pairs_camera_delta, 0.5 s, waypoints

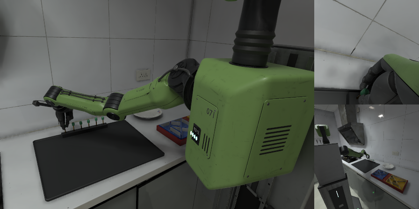R -469 107 983, -6 93 36, -12 -36 92, 8, tips 15 34 125, 24 58 126, 6 57 126, -10 40 66. Base. Camera 550, 6 -93 -36

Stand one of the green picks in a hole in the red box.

position x=+0 y=+0 z=+0 rotation rx=+0.1 ry=+0.1 rz=+0.0 grip=-8 thumb thumb_x=+1 thumb_y=+10 thumb_z=-4 index index_x=-1 index_y=-4 index_z=-2 middle middle_x=+0 middle_y=-5 middle_z=-3 ring ring_x=+0 ring_y=+0 ring_z=-3 | base forward=+0 left=+0 turn_left=+0.0
